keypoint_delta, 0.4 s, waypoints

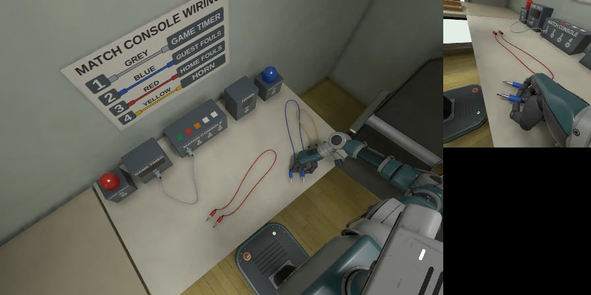R 324 1029 287, -5 90 -43, -99 0 12, 3, tips 18 34 106, 18 58 108, 7 45 63, -10 42 56, -22 42 51. Base. Camera 1042, -4 92 38, 100 4 0

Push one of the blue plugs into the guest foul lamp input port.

R507456574443492495457492508t500502499i501496498m500500501r500501500l500500500 B500500500
